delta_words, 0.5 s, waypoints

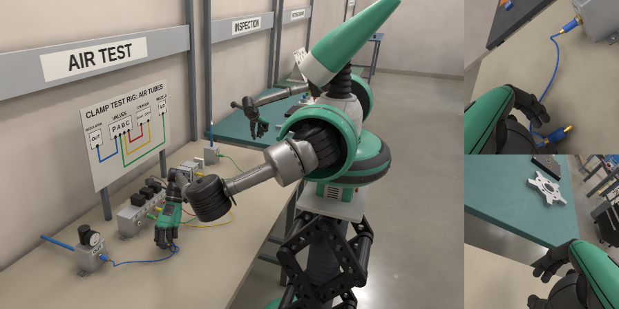R 135 676 1613, 0 100 1, 65 -1 76, 24, tips 15 27 124, 24 67 126, 7 66 125, -10 41 66, -22 39 59. L -212 770 917, 0 100 1, 25 -1 97, 27, tips 15 -24 124, 23 -66 125, 6 -67 125, -10 -41 66, -21 -39 60. Base. Camera 798, 1 44 90, 100 -1 0

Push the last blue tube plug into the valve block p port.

R right 0 open 1t500500500i500500500m500500500r500500500l501500500 L up 11 close 3t500498500i500500500m500500500r500500500l500500500 B500500500
